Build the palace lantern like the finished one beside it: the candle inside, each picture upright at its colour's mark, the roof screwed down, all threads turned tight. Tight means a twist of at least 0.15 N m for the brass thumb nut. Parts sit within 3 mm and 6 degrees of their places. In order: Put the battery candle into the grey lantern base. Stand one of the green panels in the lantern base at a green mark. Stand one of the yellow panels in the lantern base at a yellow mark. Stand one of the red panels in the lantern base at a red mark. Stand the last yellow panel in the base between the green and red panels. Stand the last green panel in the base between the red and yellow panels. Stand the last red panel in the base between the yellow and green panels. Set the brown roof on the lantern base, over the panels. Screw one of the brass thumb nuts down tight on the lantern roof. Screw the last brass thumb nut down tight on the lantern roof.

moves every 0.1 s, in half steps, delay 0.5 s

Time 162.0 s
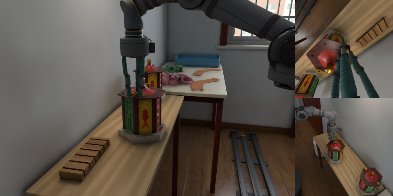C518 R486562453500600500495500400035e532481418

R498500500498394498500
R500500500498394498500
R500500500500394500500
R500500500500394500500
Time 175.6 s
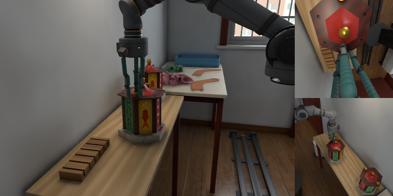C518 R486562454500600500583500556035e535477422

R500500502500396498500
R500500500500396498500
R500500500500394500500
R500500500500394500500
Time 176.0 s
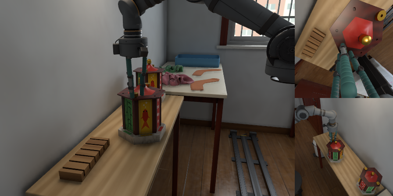C518 R486562453500600500518500598035e535477423

R500500500500394498500
R500500500500394498500
R500500500498394500500
R500500500498400500482
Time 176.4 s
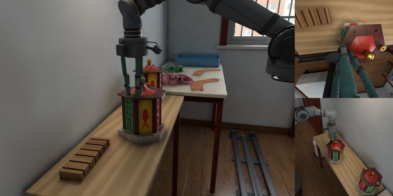C518 R486562453500600500435500576035e536477425

R500500500500426500500
R500500500500456498500
R500500498500480498500
hold
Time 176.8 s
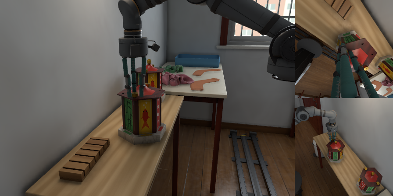C518 R486562454500600500400500507035e537478426

hold
hold
hold
hold
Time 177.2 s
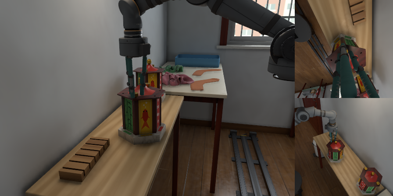C518 R486562454501600500403500477034e537478426

R500500502500544502492
R500500502500590502500
R500500502502608500500
R500500502502608500500
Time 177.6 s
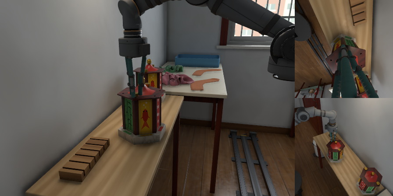C518 R486562453501600500403501477023e537478426

R500500502502606500500
R500500502500608502500
R501500504502608502500
R501498504502608500500
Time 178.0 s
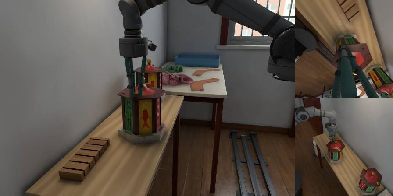C518 R486562453500600500405500530023e536478426

R501498504500608500504
R503498504500608500500
R503498504502608500500
R503498504502608500500
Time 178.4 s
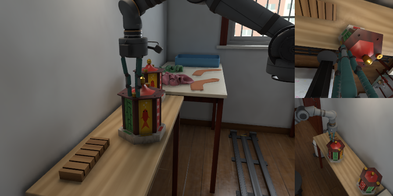C518 R486562453500600500456500590023e536477424

R503498504502608502500
R503498504502608502500
R505498503502608500500
R505498503500608500500
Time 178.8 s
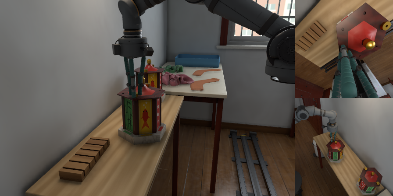C518 R486562453500600500535500594023e535477423

R504498501502608500500
R504498501502608500500
R504498501500608500500
R504498501500608500500
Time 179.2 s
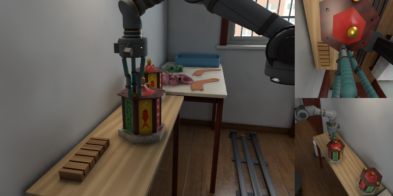C518 R485562453500600500592500540023e534477421

R504498501500608500500
R504498501502608500500
R504498499502608500500
R504498499500608500500
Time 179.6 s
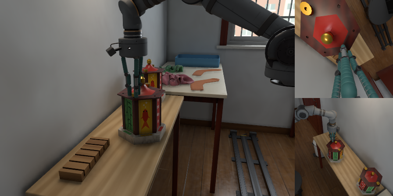C518 R485562453500600500592500461023e533478420

R504498499500608500500
R504498499500606500500
R504498499500606500500
R502498500500594500512
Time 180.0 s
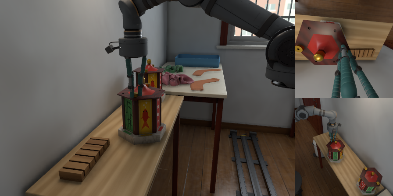C518 R485562453500600500535500406023e532480418

R502498500500520500500
R502500500500440500500
R500502500500400498500
R498500500500394498500
